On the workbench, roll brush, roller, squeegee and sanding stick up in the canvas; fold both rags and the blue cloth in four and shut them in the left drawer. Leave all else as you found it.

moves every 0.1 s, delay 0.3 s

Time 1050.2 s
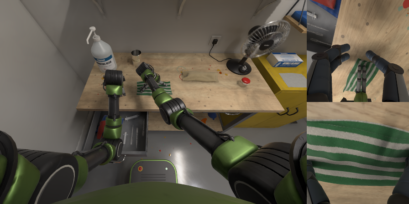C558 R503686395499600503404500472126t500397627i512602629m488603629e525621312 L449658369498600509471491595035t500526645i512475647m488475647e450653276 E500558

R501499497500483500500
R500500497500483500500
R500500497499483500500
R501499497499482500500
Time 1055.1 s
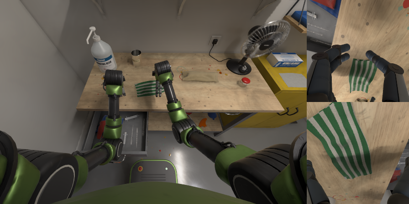C558 R511667389492600500503500400126t500397627i512602629m488603629e541642295 L449658369498600509471491595035t500526645i512475647m488475647e450653276 E500558

hold
hold
hold
hold
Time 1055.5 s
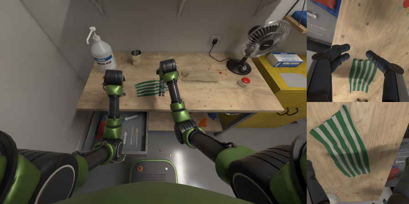C558 R516663388490599500501500400126t500397627i512602629m488603629e543643294 L449658370498600509471491595035t500526645i512475647m488475647e450653276 E500558

Rt500504503i500496503m500496503
Rt500513510i500487510m500487510
Rt500522515i500478515m500478515
Rt500523515i500476514m500476514
Ri500483509m500483509
hold
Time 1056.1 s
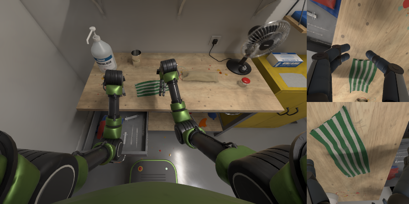C558 R516663388490599500501500400126t500401631i512598632m488598632e543643294 L449658370498600509471491595035t500526645i512475647m488475647e450653276 E500558

hold
hold
R499499500500504499500t500501500
R497499502500509499500
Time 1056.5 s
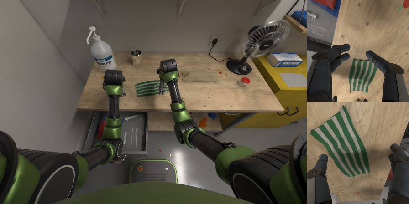C558 R516663388490599500501500400126t500423645i512576646m488576646e543643294 L449658370498600509471491595035t500526645i512475647m488475647e450653276 E500558

R494499504500514498500
R492500505500518498500
R490500505500520498500
R490501505500521498500
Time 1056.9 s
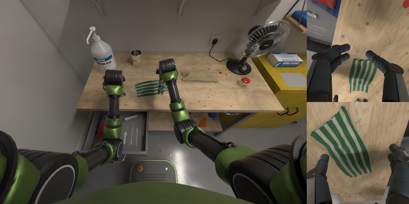C558 R515663389490600500494500400126t500425645i512575646m488575646e543642295 L449658370498600509471491595035t500526645i512475647m488475647e450653276 E500558

R491500506500522497500
R491500506500522497500
R491500506500521497500
R491501505500521497500
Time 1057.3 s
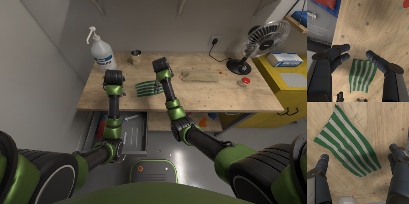C558 R512664391493600502470500404126t500425645i512575646m488575646e539640297 L449658370498600509471491595035t500526645i512475647m488475647e450653276 E500558

R491501505499521498500
R491502505499521498500
R491502505500521499500
R492504505500521499500
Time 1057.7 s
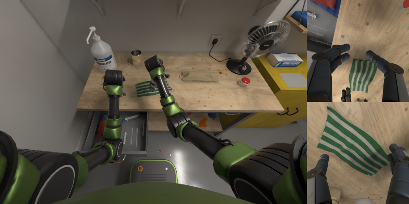C558 R509664393497600503447501415126t500425645i512575646m488575646e534636301 L449658369498600509471491595035t500526645i512475647m488475647e450653276 E500558

R492506505500521500500
R492507505499521500500
R493509505499522501500
R493510504499521501500
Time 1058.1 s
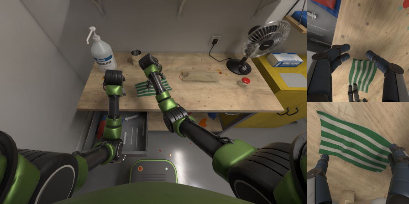C558 R506666396499600503427501432126t500425645i512575646m488575646e529630305 L449658369498600509471491595035t500526645i512475647m488475647e450653276 E500558

R494510504500519501500
R495509503500517500500
R496507502500513500500
R497505501500510500500
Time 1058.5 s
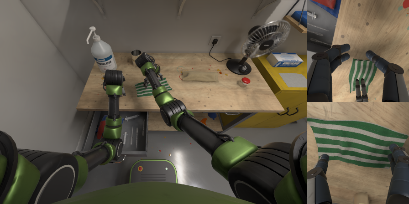C558 R503669398499600501412500453126t500425645i512575646m488575646e526623310 L449658369498600509471491595035t500526645i512475647m488475647e450653276 E500558

hold
hold
hold
hold
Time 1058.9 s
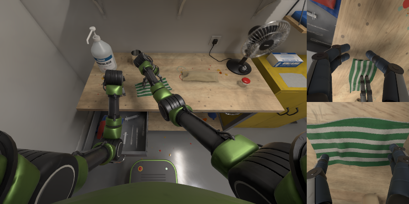C558 R501672399499600501406500467126t500425645i512575646m488575646e523617314 L449658369498600509471491595035t500526645i512475647m488475647e450653276 E500558

Rt500498500i500501500m500501500
Rt500491495i500509496m500508496
Rt500481489i500518490m500518490
Rt500477484i500523485m500524485
Rt500481486i500520486m500520486
hold
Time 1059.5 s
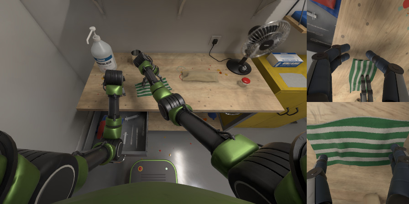C558 R501672399499600502405500469126t500422644i512577645m488577645e523616314 L449658369498600509471491595035t500526645i512475647m488475647e450653276 E500558

hold
hold
hold
R500507499500501500500
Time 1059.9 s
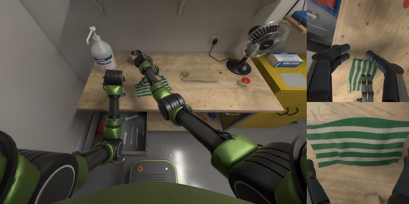C558 R501672399499600502405500468126t500398628i512602630m488601630e523616314 L449658369498600509471491595035t500526645i512475647m488475647e450653276 E500558

R500515500
R500521500500502501500
R500522500500502501500
R500523500
R500522499500502500500
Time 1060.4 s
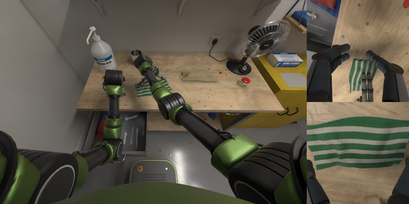C558 R501675399499600501405500469126t500397627i512602629m488602629e523616315 L449658369498600509471491595035t500526645i512475647m488475647e450653276 E500558

R501517498
R501511498
R501507498
R501504498
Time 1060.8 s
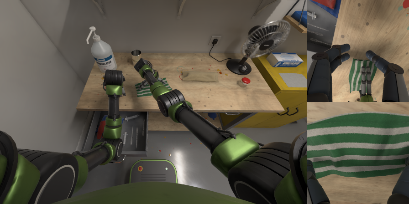C558 R500684399499600501404499472126t500397627i512602629m488602629e522612317 L449658369498600509471491595035t500526645i512475647m488475647e450653276 E500558

R501502499
R501502498
R501501498
Ri500499500
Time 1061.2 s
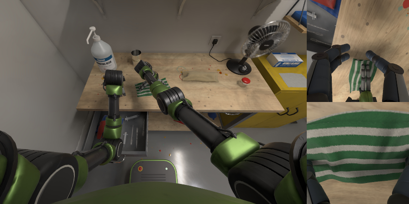C558 R500687400499600501404499472126t500397627i512603629m488602629e521610318 L449658369498600509471491595035t500526645i512475647m488475647e450653276 E500558

hold
hold
R502500497500497500500t500501501
R502501497500494500500t500502501
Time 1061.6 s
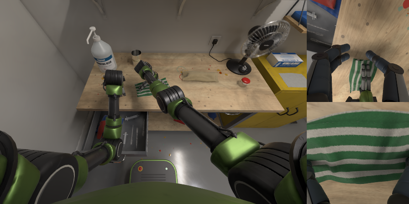C558 R500687400499600501404499472126t500396626i512603628m488603628e521608319 L449658369498600509471491595035t500526645i512475647m488475647e450653276 E500558

R503501495500489500500
R503501494500486500500
R502501494500484500500i500501499
R502502495499483500500
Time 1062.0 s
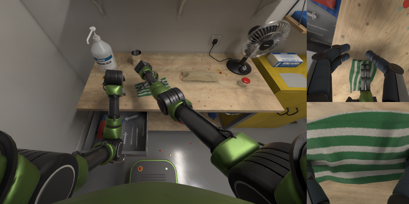C558 R500687400499600501405499468126t500397626i512602629m488603628e521610318 L449658369498600509471491595035t500526645i512475647m488475647e450653276 E500558

R502502495499483500500i500502498
R502502495499483500500t500498498
R501502495499483501500
R502502495499482501500t500497497i500502498
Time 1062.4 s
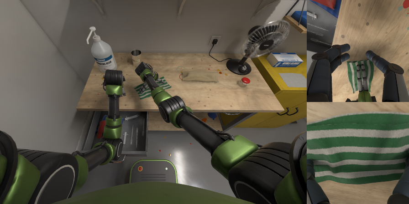C558 R501687399499600501413500451126t500399628i512601629m488603628e524619313 L449658370498600509471491595035t500526645i512475647m488475647e450653276 E500558

R502502495499482501500
R502502495499483500500t500497497i500503498
R502502495499483500500
R501501495499483501500
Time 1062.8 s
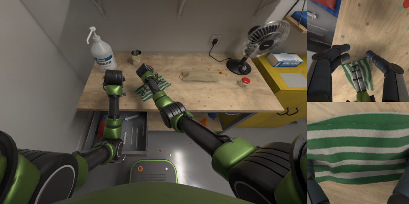C558 R501687398500600500422500437126t500399628i512601629m488603628e526625309 L449658370498600509471491595035t500526645i512475647m488475647e450653276 E500558

R502501495499483501500t500496497i500499501
R502501495499483501500i500498501
R502501496499483501500t500498498
R502500496500483500500t500501501
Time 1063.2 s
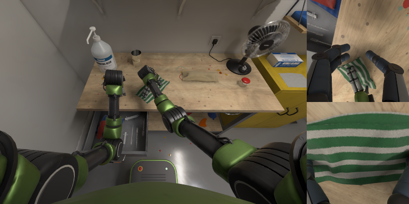C558 R501687396500600500439500421126t500398627i512604627m488603628e528630305 L449658370498600509471491595035t500526645i512475647m488475647e450653276 E500558

R502500496500483500500t500502502
R502500495500483500500t500503502
R502500495500483500500t500503502
R501500495501483500500t500503502
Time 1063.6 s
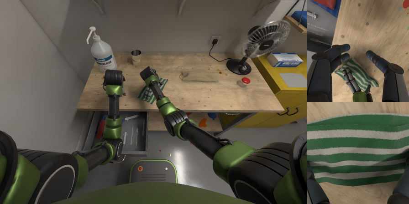C558 R502687395500600499456499410126t500394625i512602629m488603628e531634302 L449658370498600509471491595035t500526645i512475647m488475647e450653276 E500558

R501501495500483500500
R501502495500483501500
R501502495499484501500i500502499
R501502495499484500500i500502498
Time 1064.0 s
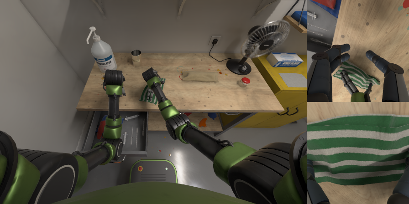C558 R502687394500600500475500403126t500398628i512601629m488603628e533637299 L449658370498600509471491595035t500526645i512475647m488475647e450653276 E500558

R501501496499485500500t500498498i500501499
R501501496499486500500
R501501497499489500500i500501500
R501501497499492500500t500497497
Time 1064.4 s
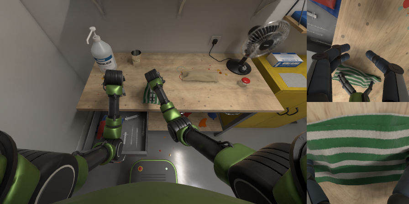C558 R502687393500600500494500400126t500399628i512603628m488603628e535639297 L449658370498600509471491595035t500526645i512475647m488475647e450653277 E500558

R501501497i500499500
hold
Rt500496497i500499500
hold
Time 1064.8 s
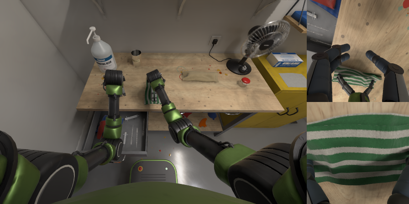C558 R502687393501600500506500400126t500399628i512604628m488603628e536640295 L449658370498600509471491595035t500526645i512475647m488475647e450653276 E500558

Rt500498498i500501499
Rt500501501
Rt500502502
R500499499t500502502i500502499
